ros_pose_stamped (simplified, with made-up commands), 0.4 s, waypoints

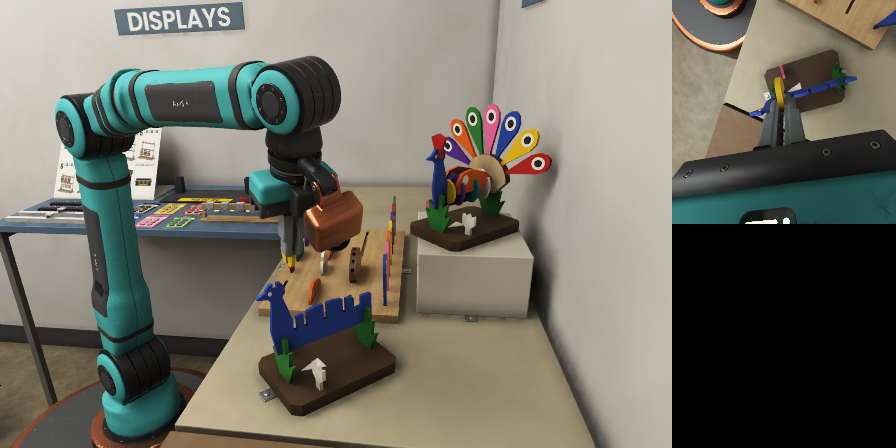R 415 -434 1084, -6 25 -97, 97 25 1, 5. Camera 332 -1068 1351, 22 91 -35, 97 -24 -4
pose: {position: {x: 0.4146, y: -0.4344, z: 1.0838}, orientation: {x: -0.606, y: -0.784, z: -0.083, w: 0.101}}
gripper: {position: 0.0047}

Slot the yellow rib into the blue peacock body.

pose: {position: {x: 0.4139, y: -0.4610, z: 1.0201}, orientation: {x: -0.579, y: -0.805, z: -0.077, w: 0.102}}
gripper: {position: 0.0004}
